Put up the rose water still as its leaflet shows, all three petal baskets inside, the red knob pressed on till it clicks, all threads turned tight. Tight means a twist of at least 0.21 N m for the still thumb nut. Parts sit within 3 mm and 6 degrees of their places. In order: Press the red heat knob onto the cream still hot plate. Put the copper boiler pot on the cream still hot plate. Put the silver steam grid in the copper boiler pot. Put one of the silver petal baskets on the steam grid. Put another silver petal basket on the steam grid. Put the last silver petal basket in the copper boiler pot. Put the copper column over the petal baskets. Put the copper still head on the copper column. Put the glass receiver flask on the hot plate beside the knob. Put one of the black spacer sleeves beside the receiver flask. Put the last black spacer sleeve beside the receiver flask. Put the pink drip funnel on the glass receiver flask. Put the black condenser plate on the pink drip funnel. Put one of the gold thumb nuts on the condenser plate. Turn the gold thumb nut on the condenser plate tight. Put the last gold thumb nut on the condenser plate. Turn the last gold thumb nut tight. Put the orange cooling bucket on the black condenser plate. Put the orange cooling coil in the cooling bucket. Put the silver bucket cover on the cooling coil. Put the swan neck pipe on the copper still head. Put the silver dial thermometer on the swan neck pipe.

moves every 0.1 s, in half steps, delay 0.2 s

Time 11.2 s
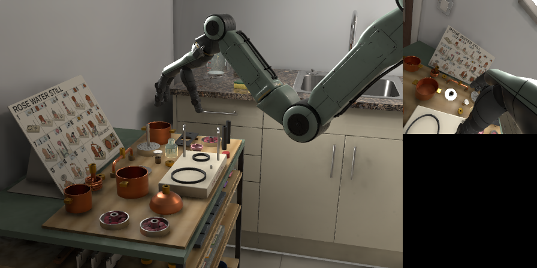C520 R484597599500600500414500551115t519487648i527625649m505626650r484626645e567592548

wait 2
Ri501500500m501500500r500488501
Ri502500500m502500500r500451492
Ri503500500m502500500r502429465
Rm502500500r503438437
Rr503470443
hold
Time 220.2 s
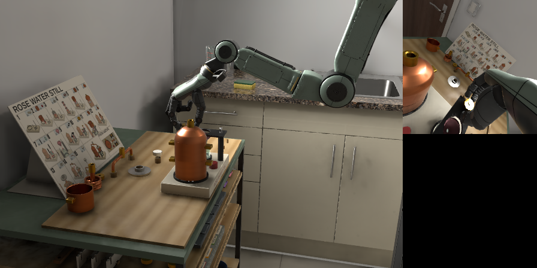C520 R489619621500600500400500503035t519529649i531583650m508583649r487549579e599584600

R500500500497430499500
R501500502499426498500
R501500502500422500500
R498498501499420498500t500502500i500499500m500499500
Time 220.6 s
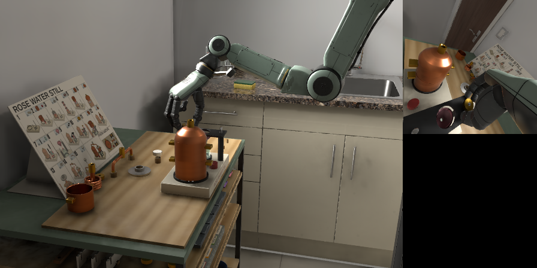C520 R489619621500600500412500453035t519529649i531583650m508583649r487549579e591581606

R500498500499416498500t500505500i500496500m500496500
R500498500499414498500
R500500500499432498500t500505500i500496500m500496500
R500498500499454498500t500504500i500496500m500496500
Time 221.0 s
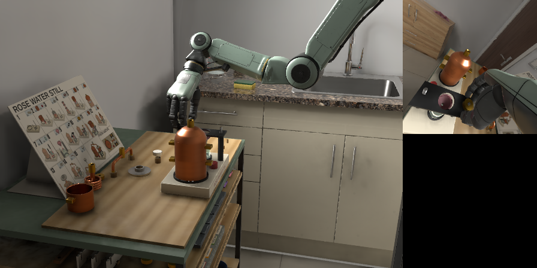C520 R489619621499600500455500411032t519531649i531582650m508582649r487549579e576573615

R502498499499478498500i500496500m500496500
R501498497502496499500t500501499i499500500m499500500
R502500499502514499500t501507498i499499499m500499499r500500498
R500500500500530500500t501513496i499497499m500496498r500500496
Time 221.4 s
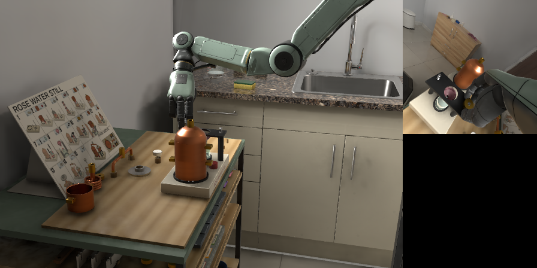C520 R489619621500600499490499401024t520535649i531578650m508578650r487549579e566566618

R500500500500554500500t502514496i499495498m500495498
R499500498500578500500t502514496i499494498m500494498r500500496
R501500497500586500500i499493499r500500497
R501500497500584500500t501513497r500500497
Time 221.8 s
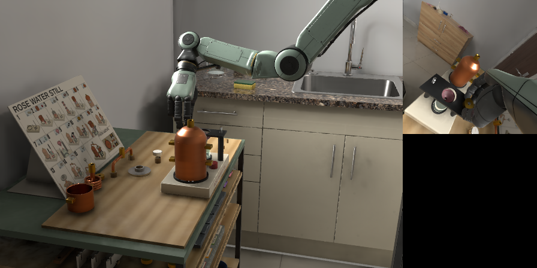C520 R489619622500600500474500403021t519536648i531577649m508576649r487549577e572570616

R499500498501580502500r500501497
R499500498501576502500t502513497i499494498r500501497
R500500500501572502500
R500500500501568502500t503514496r500501497
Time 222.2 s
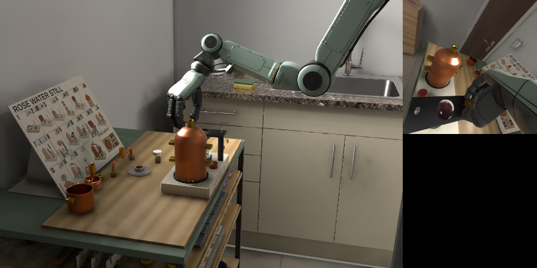C520 R489619621501600500422500437020t519536648i531576650m508576649r487549573e588579608

R500500500502566499500
R497500499502566499500
R497500499503564501500r500501498
R498500501501562502500
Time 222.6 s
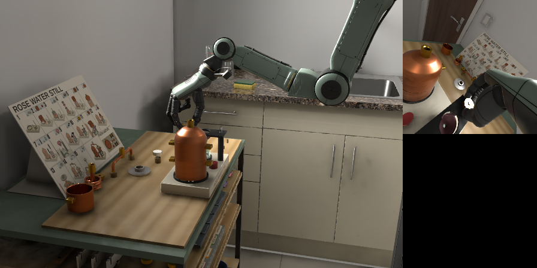C520 R489619621500600499400500493020t519537648i531577649m508576649r487550569e597583601

R498500501500562500500
R498500501502564499500
R498500501502564499500
R498498501502566499500
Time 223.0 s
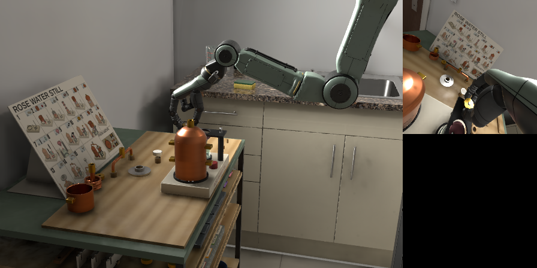C520 R489619621500600499408500540020t519537648i531577649m508576649r487551567e600584597

R498500501501568497500
R498500501501570497500
R499498503501574497500
R499498503502580499500
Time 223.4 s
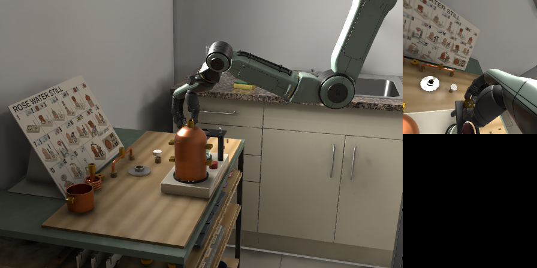C520 R489619621499600500434500575020t519537648i531577649m508576649r487551567e595583594

R499498503502576499500t502509498i499496499m500497499
R499498503501558497500t500502500i500499500m500499500
R499498503499538498500t500499500i500501500m500501500
R501498502499518498500
